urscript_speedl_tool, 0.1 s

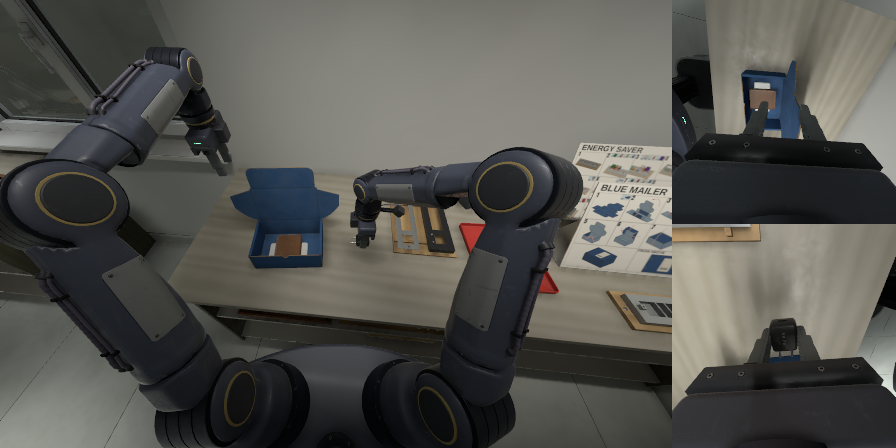R 87 591 427, 0 100 0, -2 0 -100, 35. L -299 360 506, -1 100 9, -3 -9 100, 44. Base. Head 0 50. Camera 1514, 0 77 64, 100 0 0

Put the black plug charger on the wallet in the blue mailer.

speedl(in_tool([-0.231, -0.033, -0.002, 0.03, 0.02, -0.09]), a=5) # right
rq_move(255) # right
speedl(in_tool([-0.170, 0.092, 0.039, -0.36, -0.01, 0.00]), a=5) # left
rq_move(152) # left
set_base([0.000, 0.000, 0.00])
set_head([0.00, 0.00])
